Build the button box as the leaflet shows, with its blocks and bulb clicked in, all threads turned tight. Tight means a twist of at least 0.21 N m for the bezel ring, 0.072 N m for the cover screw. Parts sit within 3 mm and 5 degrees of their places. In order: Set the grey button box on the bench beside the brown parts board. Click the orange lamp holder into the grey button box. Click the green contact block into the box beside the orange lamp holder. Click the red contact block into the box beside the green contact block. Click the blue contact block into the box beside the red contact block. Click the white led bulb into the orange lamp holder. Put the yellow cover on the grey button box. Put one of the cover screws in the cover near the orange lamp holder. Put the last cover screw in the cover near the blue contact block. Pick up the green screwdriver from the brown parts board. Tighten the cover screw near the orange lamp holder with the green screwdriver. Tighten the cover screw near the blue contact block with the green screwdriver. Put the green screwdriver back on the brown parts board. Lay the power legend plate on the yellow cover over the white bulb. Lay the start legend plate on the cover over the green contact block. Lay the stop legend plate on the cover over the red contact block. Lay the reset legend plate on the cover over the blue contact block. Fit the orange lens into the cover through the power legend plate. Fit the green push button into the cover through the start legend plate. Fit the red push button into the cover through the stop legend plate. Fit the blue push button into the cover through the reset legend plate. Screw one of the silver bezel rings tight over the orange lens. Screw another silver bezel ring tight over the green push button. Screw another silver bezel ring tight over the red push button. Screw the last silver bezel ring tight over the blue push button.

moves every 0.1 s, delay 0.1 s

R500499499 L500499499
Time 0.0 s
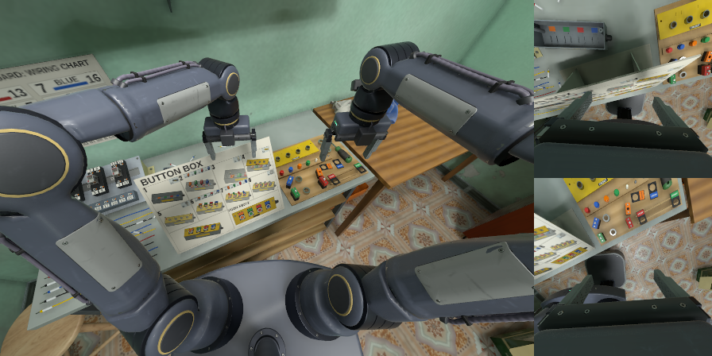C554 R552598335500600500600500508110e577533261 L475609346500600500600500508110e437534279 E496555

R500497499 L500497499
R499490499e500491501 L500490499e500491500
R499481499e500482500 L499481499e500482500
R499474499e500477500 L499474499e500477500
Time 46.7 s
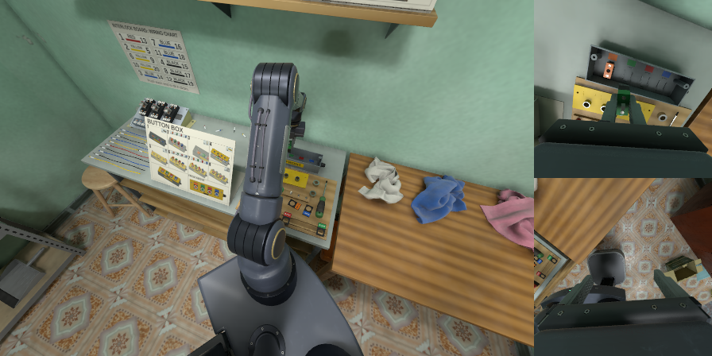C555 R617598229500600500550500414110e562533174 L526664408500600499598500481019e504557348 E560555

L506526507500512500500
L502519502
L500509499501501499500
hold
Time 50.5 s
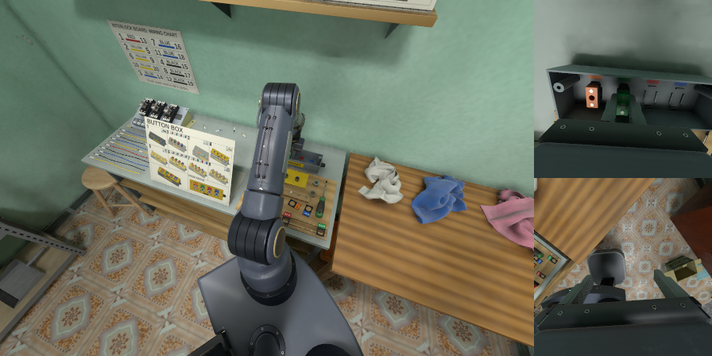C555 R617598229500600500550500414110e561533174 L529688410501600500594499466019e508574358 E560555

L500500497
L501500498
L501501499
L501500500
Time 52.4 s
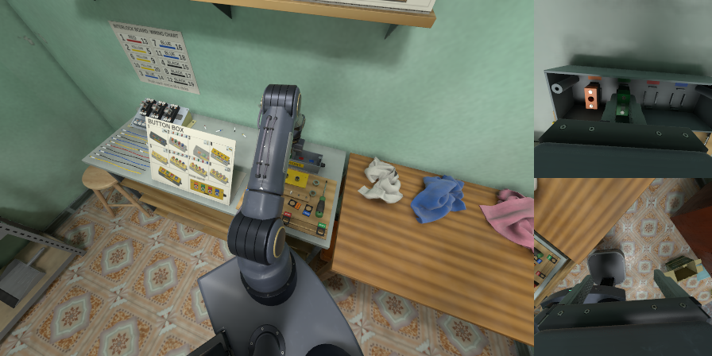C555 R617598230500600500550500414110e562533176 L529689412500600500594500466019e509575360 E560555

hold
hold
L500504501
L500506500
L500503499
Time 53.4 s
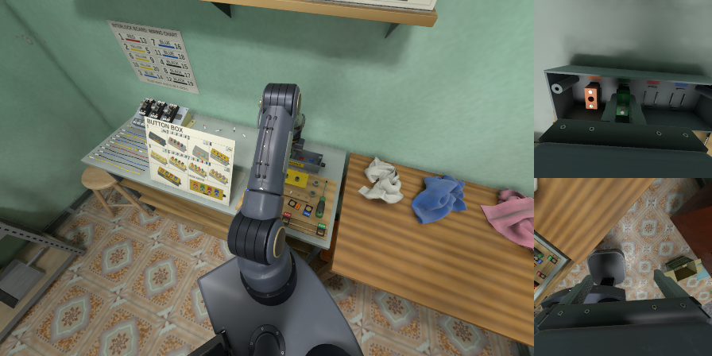C555 R617598229500600500550500414110e562533174 L529688410500600500594500466019e509574358 E560555

L499496498
hold
hold
hold
L500499499
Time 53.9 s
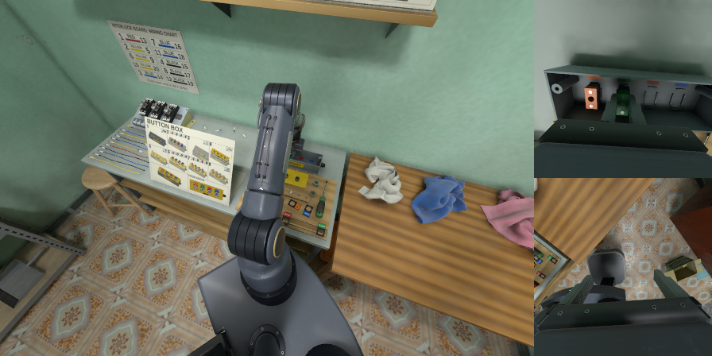C555 R617598229500600500550500414110e561533174 L528688410500600499594500466019e508574358 E560555

hold
L499498498500500500500
hold
L500499499500500500500
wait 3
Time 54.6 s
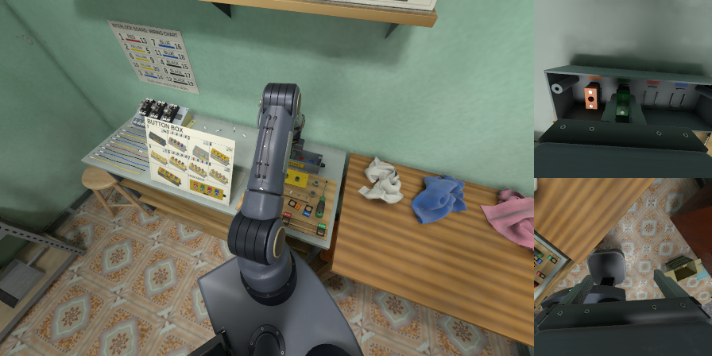C555 R617598229500600500550500414110e561533174 L529688410500600500594500466019e509574358 E560555

L500499499500500500513
hold
hold
hold
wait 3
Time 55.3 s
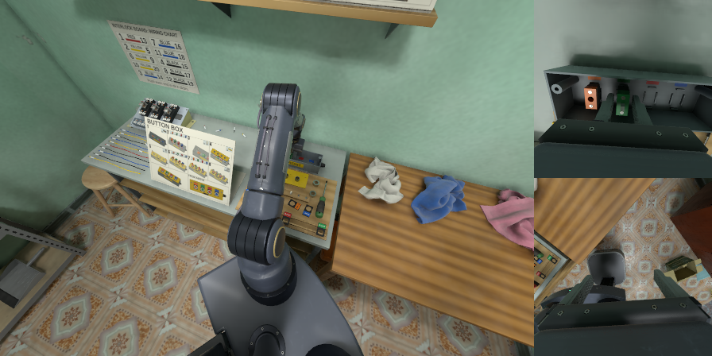C555 R617598229500600500550500414110e562533174 L529688410500600500594500466032e509574358 E560555

L499499499
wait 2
L499489499
L500478499
L500464499
L499456498
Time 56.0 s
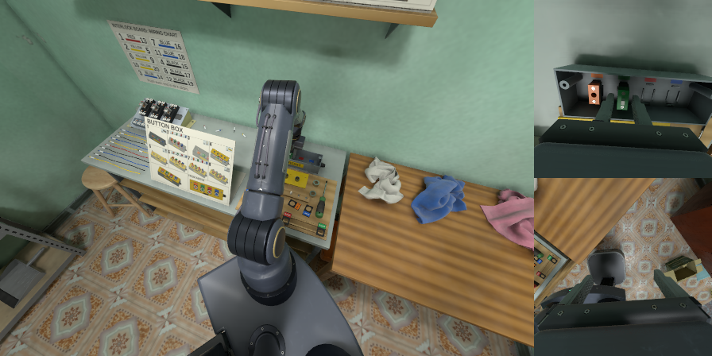C555 R617598229500600500550500414110e562533174 L529683410500600500594500466032e508571357 E560555

L495449491
L491451479499500500504
L485465463
L480481450
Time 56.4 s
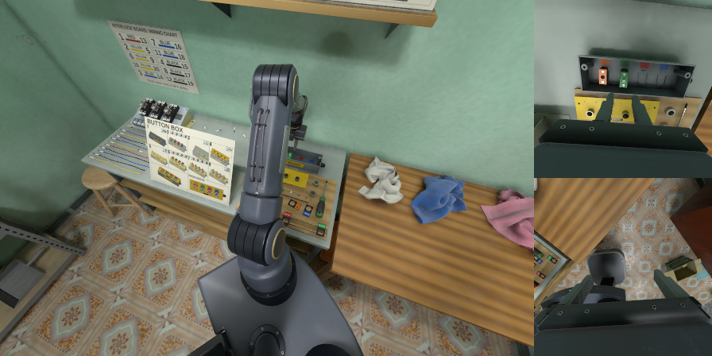C555 R617598229500600500550500414110e561533174 L526664405501600500594499466032e504558349 E560555

L477494442500501500500
L476498440
L476499441
L476499441500501500500
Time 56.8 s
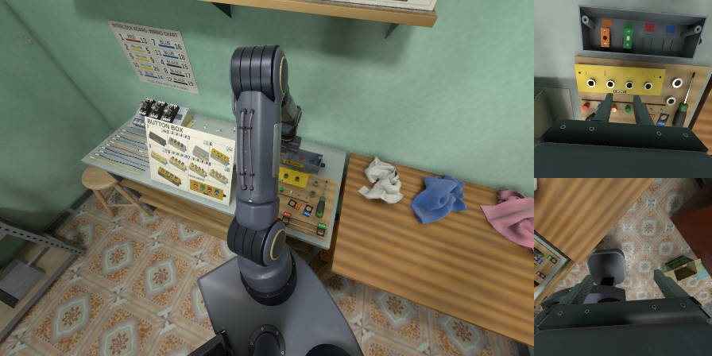C555 R617598229500600500550500414110e562533174 L517661382501600500594499465036e496545336 E560555

L476499442
L476500442499501501500
L475500441
L476501441499501500500
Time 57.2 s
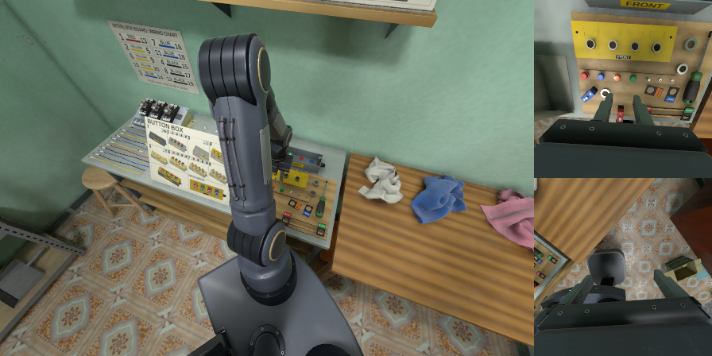C555 R617598229500600500550500414110e562533174 L507661358500600500593500464036e488537323 E560555

L478507447
L482515455
L488524470
L494530484
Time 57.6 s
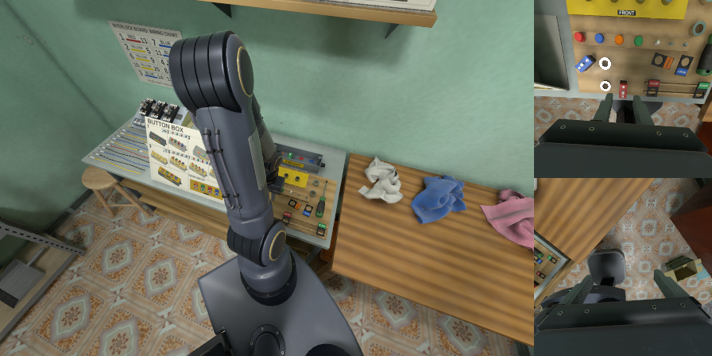C555 R617598229500600500550500414110e562533175 L500665338501600500593499463036e482534314 E560555

L497528494
L499520498
L499510499
L499503500
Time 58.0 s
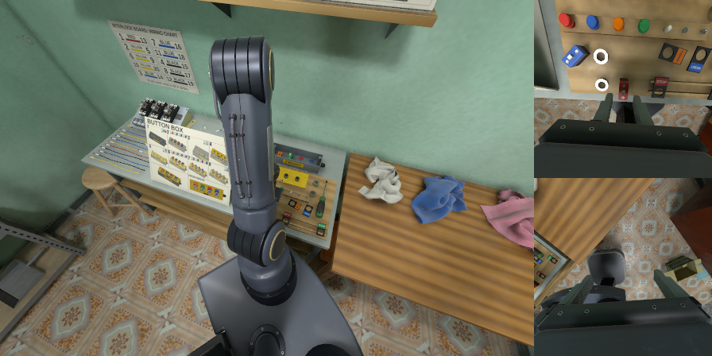C555 R617598229500600500550500414110e562533174 L499675336500600499593500463036e490539327 E560555

hold
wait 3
L500500500
hold
hold
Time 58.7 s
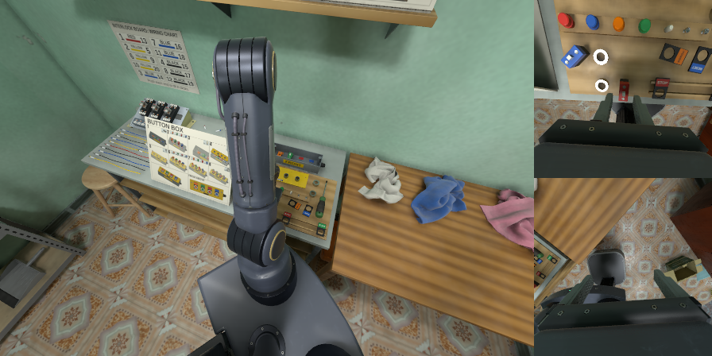C555 R617598229500600500550500414110e562533174 L499676336500600499593500463036e491540328 E560555

hold
L500506499
L501513499500499500500
L501520500
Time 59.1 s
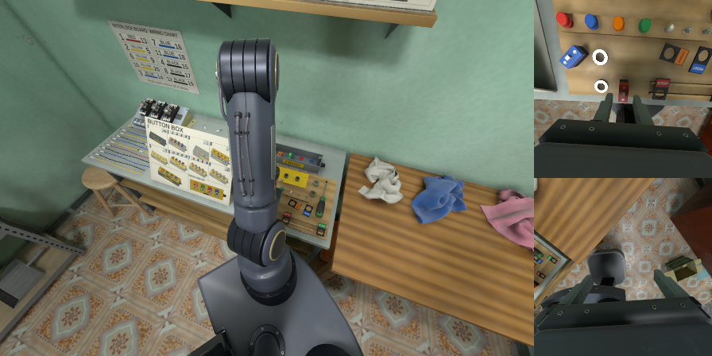C555 R617598229500600500550500414110e562533175 L499678336500600499593500463036e492540330 E560555

L500522500
L500520499
L499515499
L500508499
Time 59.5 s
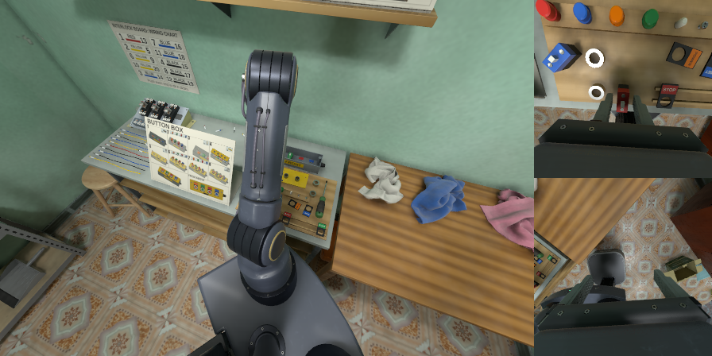C555 R617598229500600500550500414110e562533174 L499686336500600499593500464036e501548340 E560555

hold
L499500499
L499499500501500500464
hold
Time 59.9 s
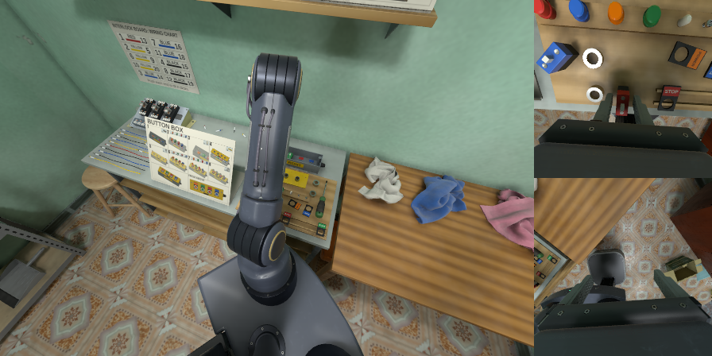C555 R617598229500600500550500414110e562533174 L499688336500600499593500464036e504551342 E560555

hold
L499500499
hold
hold
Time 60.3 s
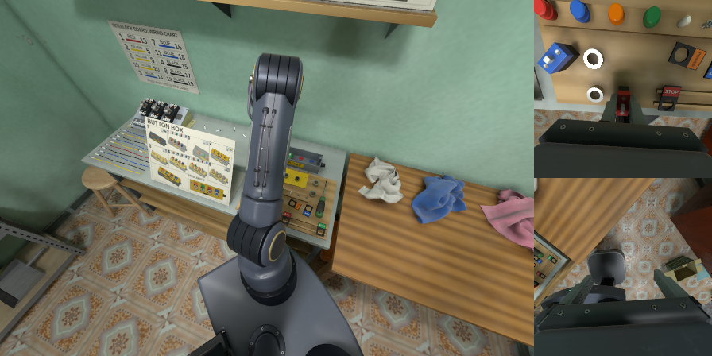C555 R617598229500600500550500414110e562533174 L499687336500600500593500464019e505551342 E560555

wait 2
L500490499
L500478500
L500463500
L501452502
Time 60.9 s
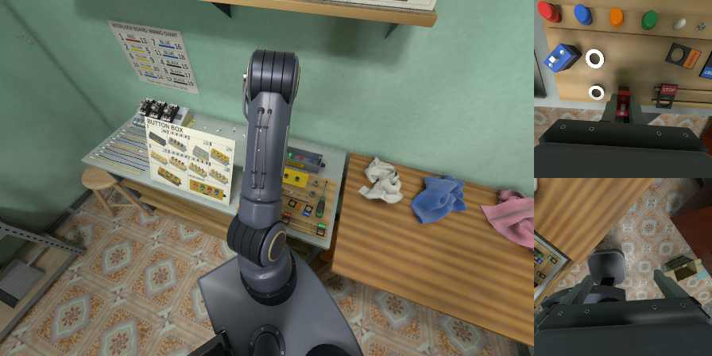C555 R617598229500600500550500414110e562533174 L499683336500600500593500464019e501546337 E560555

L507450513
L516456528
L526472543499499500500
L533487553e513508521
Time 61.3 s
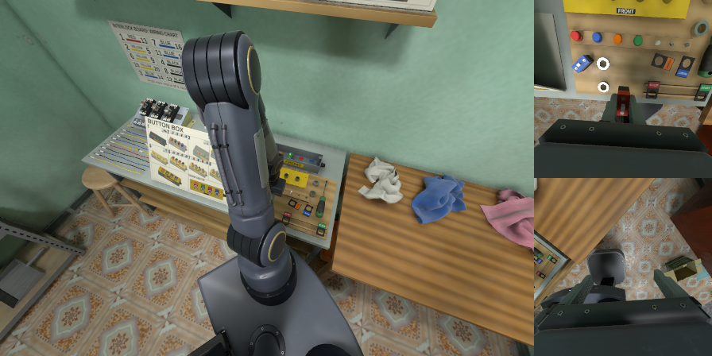C555 R617598229500600500550500414110e562533175 L502664342500600501593500464019e484534316 E560555

L536498557
L535500558
L535500557
L535500557501499500500
